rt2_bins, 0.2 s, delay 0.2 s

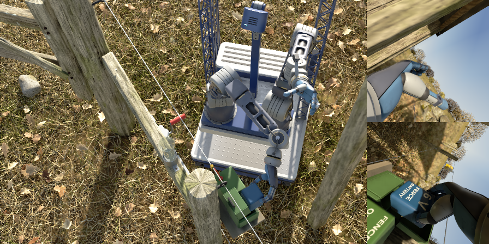R 711 144 997, 65 -63 -44, 69 72 -1, 59, tips 13 5 105, 18 77 105, 4 77 105, -10 77 102. L 494 225 1357, 83 -33 45, -33 -94 -8, 81, tips 13 10 103, 18 -89 104, 3 -89 105, -11 -90 102. Camera 1373 213 2888, -42 -20 -89, -27 96 -9

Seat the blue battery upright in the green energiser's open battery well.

0 134 121 123 128 128 128 114 128 128 128 128 128 128 128 128 128 128 128 128 128 128 128 128 128 128 0 128 128 128 128 128 128 128 128 128 128 128 128
